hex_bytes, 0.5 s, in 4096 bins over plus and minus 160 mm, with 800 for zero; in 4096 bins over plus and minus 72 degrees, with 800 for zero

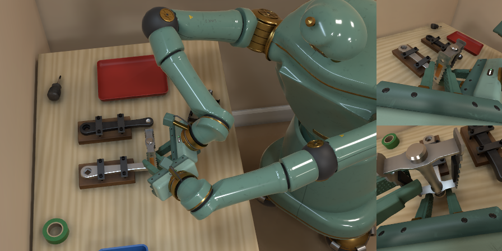R -112 1374 868, -71 70 -7, -8 1 100, 28. L -121 1318 833, -58 37 73, 78 -1 62, 21. Camera 2216, -2 81 58, 100 2 0

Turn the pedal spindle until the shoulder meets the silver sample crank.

81285B80CAB77FA53EC0D7EF90478694F7FB77AD61
